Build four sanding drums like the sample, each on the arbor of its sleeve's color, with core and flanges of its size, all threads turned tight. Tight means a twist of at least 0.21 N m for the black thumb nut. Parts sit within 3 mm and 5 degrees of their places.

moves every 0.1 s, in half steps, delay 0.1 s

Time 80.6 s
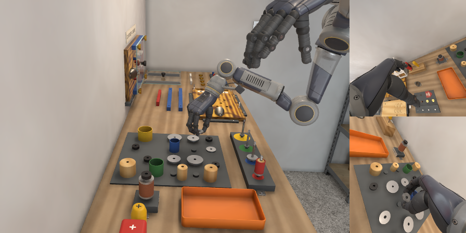C524 R528617482499600500419500442022t515528624i524564625m507566625r490541559l479541553e615594479 L547528378500600500597500524096t515512623i521394624m504394625r487393622l472396602e607520434

R573484436498504499500
R577496434
R577500434500502500500
R576500433500504500500
R576500433
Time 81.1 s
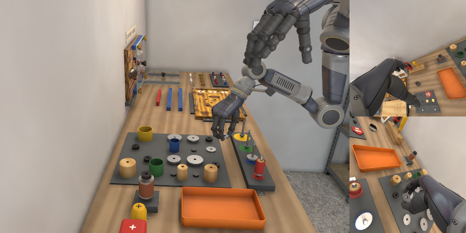C524 R548614464499600500417500444022t515528624i524564625m507566625r490541558l479541553e635596480 L547528378500600500597500524096t515512623i521394624m504394625r487393622l472396602e607520434

R576500433500502500500
R574500434500504500500
R568500442498504499500
R559500450
R543500463
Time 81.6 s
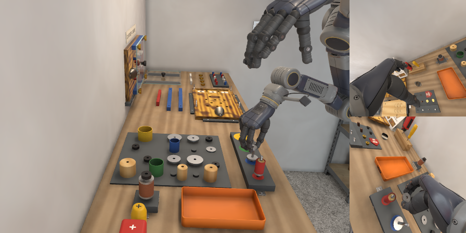C524 R567614447500600500415500447022t516528624i524564625m507566625r490541558l479541553e654592488 L547528378500600500597500524096t515512623i521394624m504394625r487393622l472396602e606520434

R527500476
R513500487
R505498497
R503498500500502500500
hold
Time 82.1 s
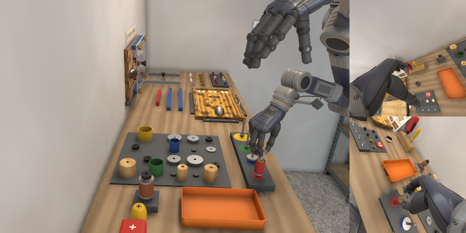C524 R572614443500600500415500447022t515528624i524564625m507566625r490541558l479541553e658591491 L547528378500600500597500524096t515512623i521394624m504394625r487393622l472396602e606520434

hold
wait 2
R502500501
R502502501
hold
hold
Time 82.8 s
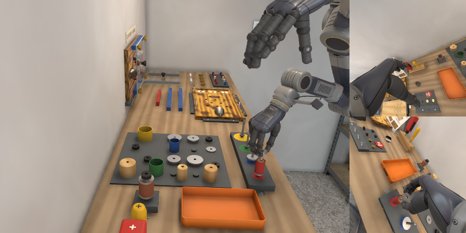C524 R572614443500600500415500448022t515528624i524564625m507566625r490541558l479541553e658590491 L547528378500600500597500524096t515512623i521394624m504394625r487393622l472396602e606520434

hold
R503506497
R503512497
R503514497
R503514497
R501514498
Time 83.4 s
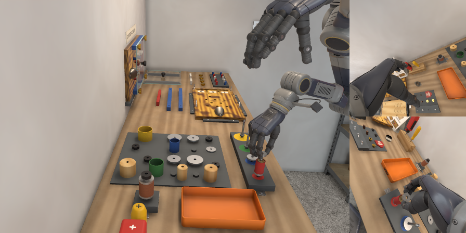C524 R572616443500600500415500448022t515528624i524564625m507566625r490541558l479541553e659590491 L547528378500600500597500524096t515512623i521394624m504394625r487393622l472396602e606520434

R503512500
R503514500
R503514500
R503510500
hold
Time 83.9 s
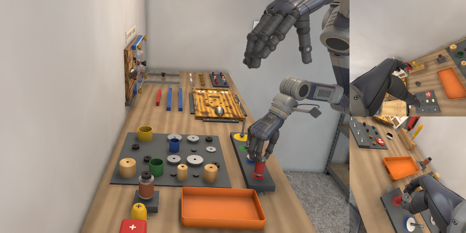C524 R572620443500600500415500448022t515528624i524564625m507566625r490541558l479541553e660589492 L547528378500600500597500524096t515512623i521394624m504394625r487393622l472396602e606520434

R501502498
hold
hold
R503498500t500505499i500499500m500497499
Rt500502500m500499500
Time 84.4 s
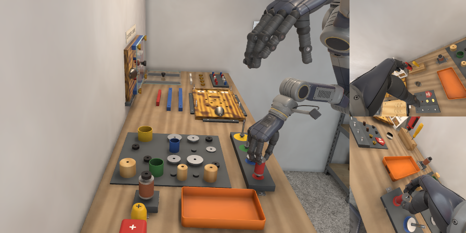C524 R572621443500600500415500448021t515528624i524564625m507566625r490541558l479541553e660589492 L547528378500600500597500524096t515512623i521394624m504394625r487393622l472396602e606520434

Rt500499500i500501500m500501500
R503494500t500498500i500502500m500502500
R500476500500502500500t500497500i500504500m500504500
R495460503500504500500t500496500i500505500m500504500
R472458516500508500500t500494500i500507500m500506500r500499503l500500502
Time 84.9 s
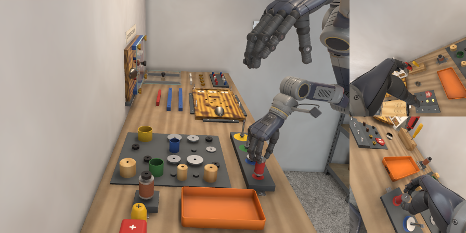C524 R572619443500600500415500448026t515526624i524566625m507568626r490541558l479541553e659590492 L547528378500600500597500524096t515512623i521394624m504394625r487393622l472396602e606520434

R446468531502510501500t500495500i500506500r500499504
R431482540502512501500r500500504l501498503
R426496543500512500500r500501504l501498503
R426510543500512500500r500500502l501498503
R430518541500512500500r500500502l500500502
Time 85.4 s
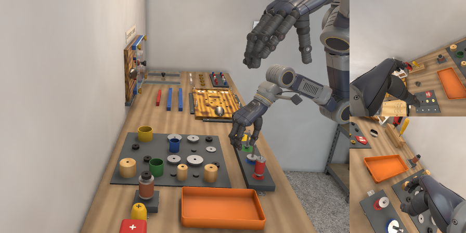C524 R557612451500600500410500456039t515520624i524574626m507574626r490541563l479539556e647594485 L547528378500600500597500524096t515512623i521394624m504394625r487393622l472396602e606520434

R438522537500512500500r500500502l500500502
R449524531500510503500r500500502
R465520521500508503500
R480514512
R492506504
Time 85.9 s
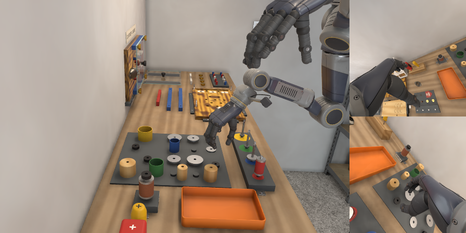C524 R541618460500600500406500465039t515520624i524574626m507574626r490541566l479539559e636596481 L547528378500600500597500524096t515512623i521394624m504394625r487393622l472396602e607520434

hold
hold
R503500500
R503502500
R503518500500502500500
R504534498
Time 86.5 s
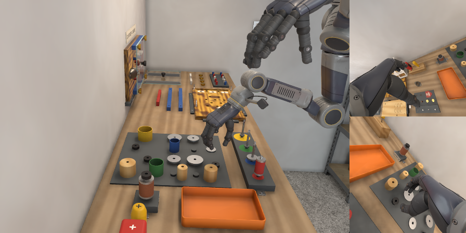C524 R540620461499600500406499466039t515520624i524574626m507574626r490541566l479539559e636596481 L547528378500600500597500524096t515512623i521394624m504394625r487393622l472396602e607520434

R504548498
R503556500
R501554498
R503548500
R503536500
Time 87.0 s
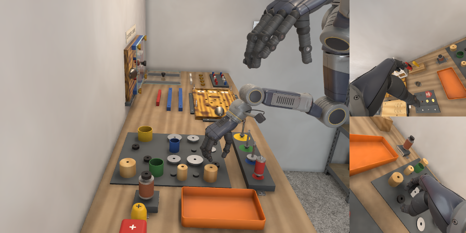C524 R540633461500600500406500467039t515520624i524574626m507574626r490541566l479539559e639595482 L547528378500600500597500524096t515512623i521394624m504394625r487393622l472396602e607520434

R503524500
R503514500
R503508500
R501502498
hold
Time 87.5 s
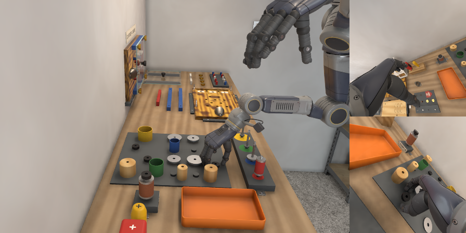C524 R540639461500600500406500466039t515520624i524574626m507574626r490541566l479539559e641595482 L547528378500600500597500524096t515512623i521394624m504394625r487393622l472396602e607520434

hold
hold
hold
R503496500
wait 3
Rt500509500i500491500m500491500
Rt500503500i500498500m500498500
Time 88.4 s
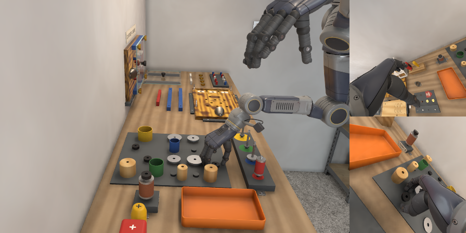C524 R540639461500600500406500466039t515520624i524574626m507574626r490541566l479539559e641595482 L547528378500600500597500524096t515512623i521394624m504394625r487393622l472396602e607520434

Rt500508499i499496499m500496499r500500498l500501499
Rt500504500i500494500m500494500r500499500l501500500
Ri500495500m500495500
Rt500503500i500496500m500495500r500500501l500500501
Rt500504499i500500499m500499499
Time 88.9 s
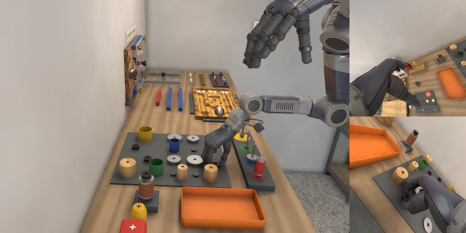C524 R540639461500600500406499466023t515527625i524566626m507566626r490540566l479539559e641595482 L547528378500600500597500524096t515512623i521394624m504394625r487393622l472396602e607520434

Rt501509497i499497499m499497498r500501498l500501498
Rt501514495i499495498m499495497r500500497
Rt501513496i499494498r500500497l501500497
Ri499492498m500494498r500500497l501500498
Rr500500497l501501498
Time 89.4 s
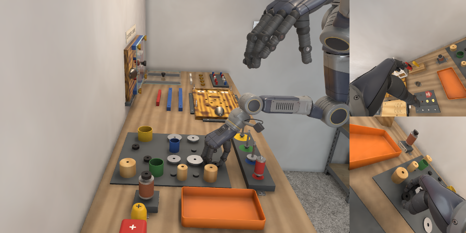C524 R540639461500600500406500466020t516530623i523566625m506565625r490540564l479540557e641595482 L547528378500600500597500524096t515512623i521394624m504394625r487393622l472396602e607520434

Rr500500497l501500498
Rr500500497l500500498
hold
R501494498r500501497l500500498
R501488498
R501474498t500512497r500501498l500501498
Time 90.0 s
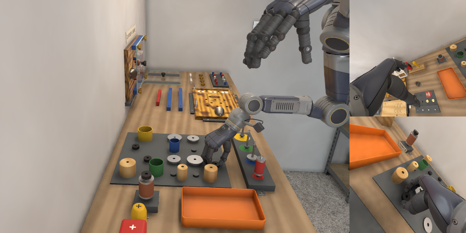C524 R540639461500600500406500466020t516530623i523566625m506565625r490540559l479540554e641595482 L547528378500600500597500524096t515512623i521394624m504394625r487393622l472396602e607520434

R503456500
R504446498500492500500
R504442498500482500500r499501499l500501499
R505444497500474500500
R508450496500468500500
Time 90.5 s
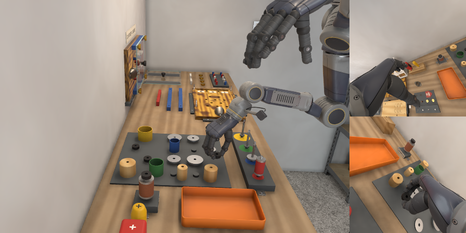C524 R540628461499600500408499461020t515530624i523566625m506565625r490542557l478541552e638596481 L547528378500600500597500524096t515512623i521394624m504394625r487393622l472396602e607520434

R514458493500464500500
R519460490500464500500
R524464486501464498500
R528470484500464500500
R534476481500466500500
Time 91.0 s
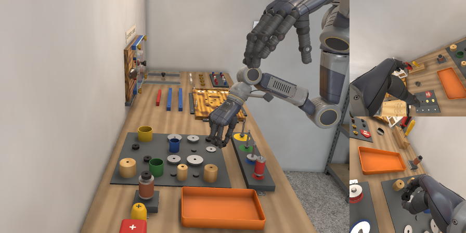C524 R544616459499600500426500433020t515530624i523566625m506565625r490542556l478542551e632596480 L547528378500600500597500524096t515512623i521394624m504394625r487393622l472396602e607520434

R536482478500466500500
R539488478500464500500
R539492478500464497500
R539496478500464497500
R539498478500466500500
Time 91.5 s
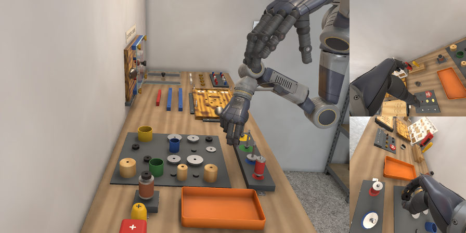C524 R553612454500600500452500412020t515530624i523566625m506565625r490542556l478542551e631596480 L547528378500600500597500524096t515512623i521394624m504394625r487393622l472396602e607520434

R542500477500466500500
R542500477500464500500
R542500477500464500500
R539500478500466500500
R538500479498468499500t502512497r500501499
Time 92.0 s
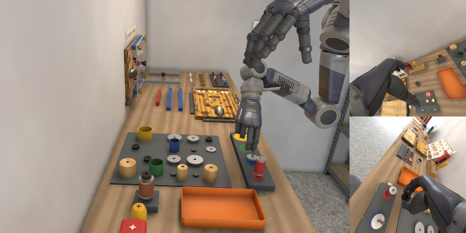C524 R564612448499600500484500401020t515530624i523566625m506565625r490542556l478542551e632596480 L547528378500600500597500524096t515512623i521394624m504394625r487393622l472396602e607520434

R534500481498470499500
R528500484501476498500
R519500490501484498500
R511498493500492500500
hold
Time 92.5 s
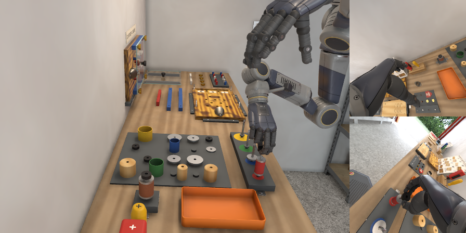C524 R572612443500600500509500400021t515529624i523566625m506565625r490543556l478542551e632596480 L547528378500600500597500524096t515512623i521394624m504394625r487393622l472396602e607520434

hold
hold
R503506503
R503514503
R503514503
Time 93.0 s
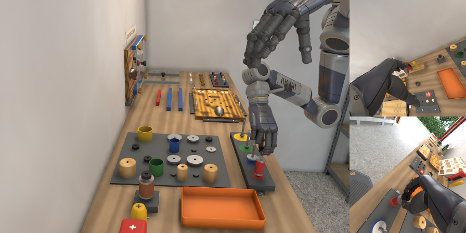C524 R572613443500600500510500400021t515529624i523566625m506565625r490543556l478542551e632596480 L547528378500600500597500524096t515512623i521394624m504394625r487393622l472396602e607520434

R502510501
R501508498
R501508498
R503508500
R503506500500506500500
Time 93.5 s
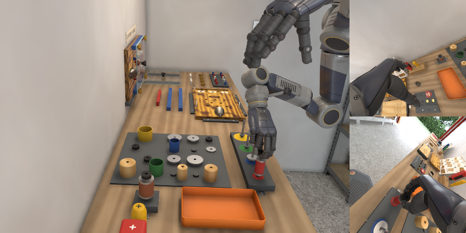C524 R572616443500600500510500400020t515529624i523566625m506565625r490543556l478542551e634596481 L547528378500600500597500524096t515512623i521394624m504394625r487393622l472396602e607520434

R503502500500542500500
R506500499500580500500
R506500499502598501500
R506498499502594501500
R504498498499560502500
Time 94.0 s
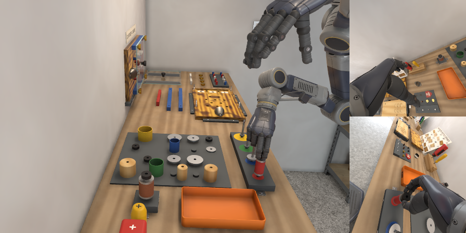C524 R572617443500600500453500412020t514530624i523566625m506565625r490543556l478542551e648594484 L548528378500600500597500524096t515512623i521394624m504394625r487393622l472396602e607520434

hold
hold
R503498500500500500500
R503498497t503509498i499494499m500496499
R498500493t501503500i500498500m500499500
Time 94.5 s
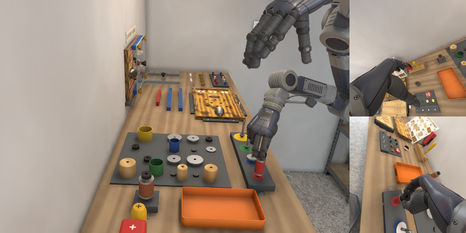C524 R572617443500600499438499422021t514530624i523566625m506565625r490543556l478542551e655592486 L547528378500600500597500524096t515512623i521394624m504394625r487393622l472396602e606520434

R495502488t500499500i500501500m500501500
R495502488t500499499i500503500m500503500
R493502489t500500499i500505500m500505500
R493500489t500500499i500505500m500505500
Rt501497500i500506500m500507500r500498504l501498502
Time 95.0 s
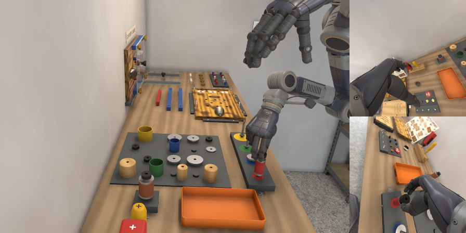C524 R571617442500600500438500422032t513521624i523568625m506568625r490543556l478542551e653593486 L547528379500600500597500524096t515512623i521394624m504394625r487393622l472396602e606520434

R498500493t502499500i500505500r500499503l501497503
Rr500498507l500499504
Rt502502500r500499504l500499503
hold
R504500495t502504499r500500502l501500502
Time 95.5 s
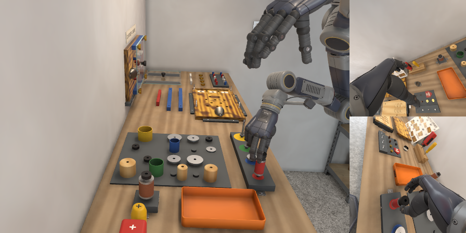C524 R570617441500600500438500421043t514516624i523574625m506574625r490540562l478539555e652593486 L547528378500600500597500524096t515512623i521394624m504394625r487393622l472396602e606520434

R511500480t502505499r500500502l501500502
R513500465r500500502
R500498459t503508500r500500502l500500502
R481498464t502509500r500500502
R465498479t500509500l500500502
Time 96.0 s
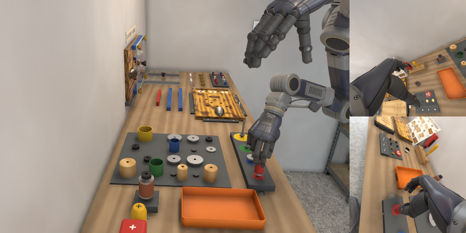C524 R571617435500600500438500421043t518516624i523574625m506574625r490540565l479539558e651593487 L548528378500600500597500524096t515512623i521394624m504394625r487393622l472396602e606520434

R460500498t498507499
R468500520t497503500
R484500536t497499500
R507498539t498495500
R525498533t499494500
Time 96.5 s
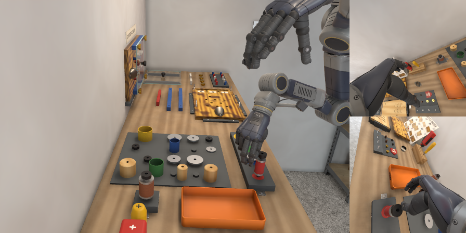C524 R563617438500600499438499422033t515526624i523574625m506574625r490540566l478539560e644595484 L547528378500600500597500524096t515512623i521394624m504394625r487393622l472396602e606520434

R539500516t500491501
R545502498t502491501
R540500476t505492501
R526500462t508497501
R503500456t508501501
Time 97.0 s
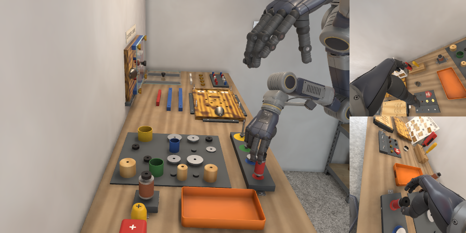C524 R571617439500600500438499421047t512513624i523574625m506574625r490540566l478539560e652593486 L548528379500600500597500524096t515512623i521394624m504394625r487393622l472396602e607520434

R482500459t505505500
R467498478t502506500
R462498500t499506500
R468500523t496505500
R482500537t493503500
